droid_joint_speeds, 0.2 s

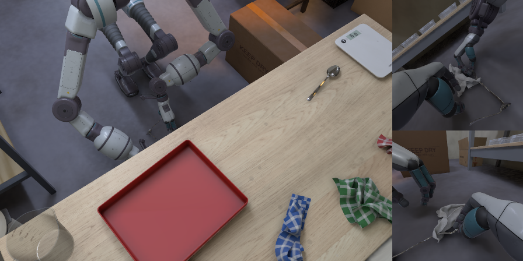R joints 70 41 -63 74 109 -46 -54, 582 -153 31, -45 30 -84, 54 84 1, 0, tips 12 59 149, 27 60 152, 5 70 155. L joints 72 26 -94 109 -15 -81 92, 472 -73 99, 0 0 -100, -100 8 0, 33, tips 22 -31 153, 30 -84 155, 6 -84 154. Torso joints 19. Base. Camera 1401 -523 1790, -41 29 -87, 58 82 0

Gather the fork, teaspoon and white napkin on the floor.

[0.00, -0.01, 0.00, -0.01, 0.00, 0.00, -0.01, 1.00, 0.000, 0.000, 0.000, 0.000, 0.000, 0.000, 0.000, 0.000, 0.000, -0.22, -0.29, 0.01, -0.14, -0.18, -0.36, 0.25, 0.73, 0.000, 0.000, 0.000, 0.000, 0.000, 0.000, 0.000, 0.000, 0.000, 0.008, 0.000, 0.000, 0.00]
